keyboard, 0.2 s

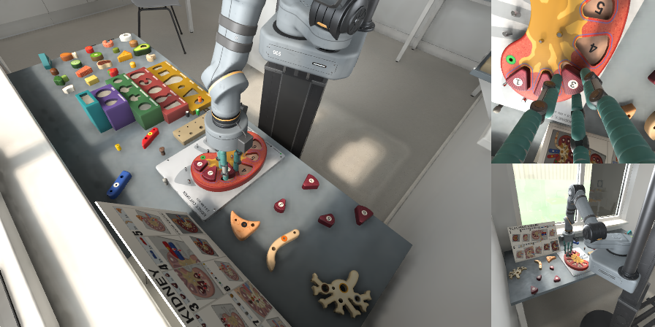R -26 592 422, 0 100 0, 95 0 32, 34. Base. Camera 653, 3 80 60, 100 -4 0

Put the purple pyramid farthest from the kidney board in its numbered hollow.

> a1 f4 w1 i1 j2 x7
